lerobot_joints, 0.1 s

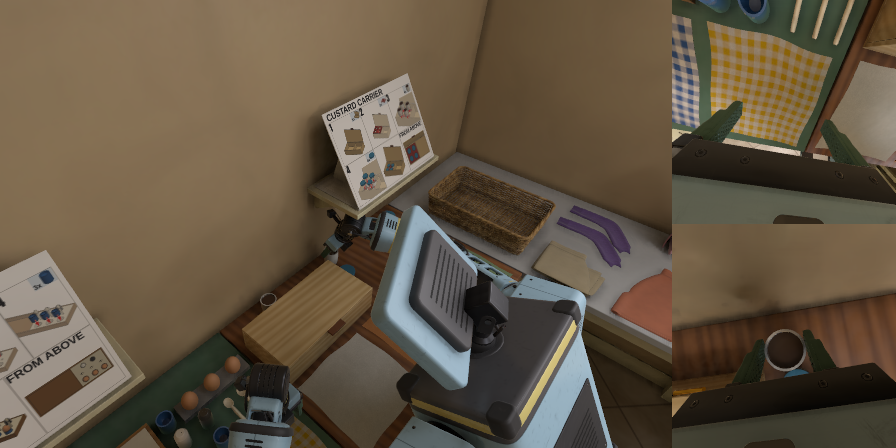R joints 108 23 -62 57 -127 75 -154, 768 -231 75, 49 2 -87, 5 -100 1, 52. L joints 95 67 -41 125 95 -115 55, 402 343 149, 0 0 -100, 0 -100 0, 110. Torso joints 339. Base. Camera 15 581 1141, 51 -57 -65, -75 -67 0
{"right_j1.pos": 107.7, "right_j2.pos": 22.8, "right_j3.pos": -61.5, "right_j4.pos": 57.1, "right_j5.pos": -126.7, "right_j6.pos": 75.1, "right_j7.pos": -154.2, "right_grip.pos": 47, "left_j1.pos": 95.0, "left_j2.pos": 67.4, "left_j3.pos": -41.5, "left_j4.pos": 125.1, "left_j5.pos": 95.4, "left_j6.pos": -114.9, "left_j7.pos": 54.6, "left_grip.pos": 100, "t1.pos": 338.9, "forward.pos": 0.0, "left.pos": 0.0, "turn_left.pos": 0.0}

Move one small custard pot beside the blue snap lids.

{"right_j1.pos": 106.2, "right_j2.pos": 27.3, "right_j3.pos": -61.2, "right_j4.pos": 64.5, "right_j5.pos": -126.3, "right_j6.pos": 77.0, "right_j7.pos": -152.0, "right_grip.pos": 42, "left_j1.pos": 95.0, "left_j2.pos": 67.4, "left_j3.pos": -41.5, "left_j4.pos": 125.1, "left_j5.pos": 95.4, "left_j6.pos": -114.9, "left_j7.pos": 54.6, "left_grip.pos": 100, "t1.pos": 339.0, "forward.pos": 0.2, "left.pos": -0.1, "turn_left.pos": 0.0}
